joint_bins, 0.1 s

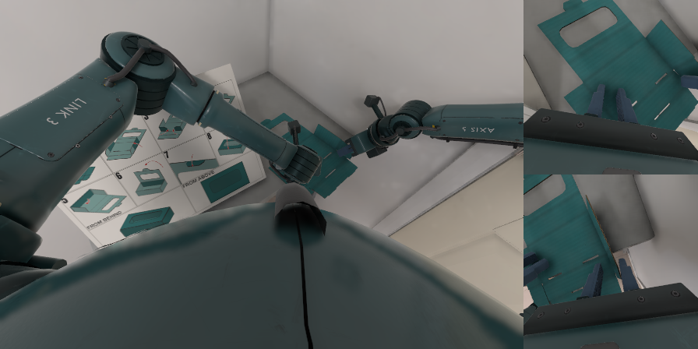R joints 90 42 -123 91 -96 31 16, 537 -189 830, 32 30 -90, 59 -80 -5, 30. L joints 84 0 -124 91 -139 65 114, 481 -41 817, 61 -2 -80, -3 -100 1, 22. Torso joints 417. Base. Head 7 57. Camera 96 8 1331, 54 7 -84, 12 -99 0

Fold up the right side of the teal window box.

130 125 127 129 131 137 130 69 128 128 128 128 128 128 128 51 128 128 128 128 128 128
